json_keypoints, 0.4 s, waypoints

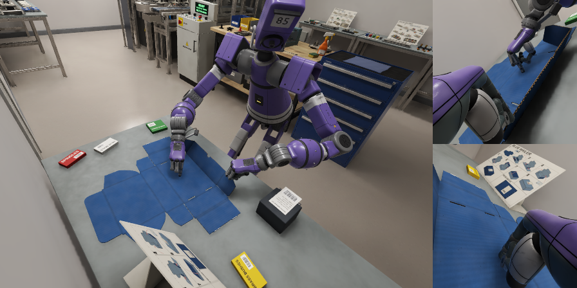R 599 -23 14, 22 20 -95, 70 65 30, 0, tips 21 44 81, 16 52 126, 6 43 75, -10 40 66. L 504 184 69, 21 -23 -95, -65 69 -31, 0, tips 21 -43 81, 20 -34 118, 6 -44 74, -10 -40 67. Base. Camera 1041 478 739, -63 -45 -63, -65 76 10
{"right": {"points": [572.3, -47.1, 128.3, 592.2, -29.3, 10.8, 606.2, -16.3, 16.9], "thumb": [21.0, 44.3, 80.7], "index": [16.4, 52.2, 125.8], "middle": [6.1, 43.5, 74.7], "ring": [-10.0, 40.1, 66.3]}, "left": {"points": [478.8, 212.0, 183.0, 497.5, 191.2, 65.9, 510.6, 177.4, 72.1], "thumb": [20.6, -43.0, 80.6], "index": [19.7, -34.3, 118.4], "middle": [5.8, -43.5, 74.1], "ring": [-10.4, -40.2, 66.5]}, "base": [0.0, 0.0, 0.000]}

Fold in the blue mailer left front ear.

{"right": {"points": [571.5, -44.7, 115.0, 588.7, -28.4, -3.1, 602.7, -15.2, 2.4], "thumb": [20.9, 44.3, 80.8], "index": [17.4, 47.2, 123.8], "middle": [6.1, 43.5, 74.6], "ring": [-10.0, 40.2, 66.3]}, "left": {"points": [524.7, 168.1, 191.2, 543.6, 146.9, 74.2, 556.5, 133.0, 80.5], "thumb": [21.3, -44.4, 80.1], "index": [15.9, -51.5, 125.1], "middle": [5.7, -43.5, 74.0]}, "base": [0.0, 0.1, 0.000]}
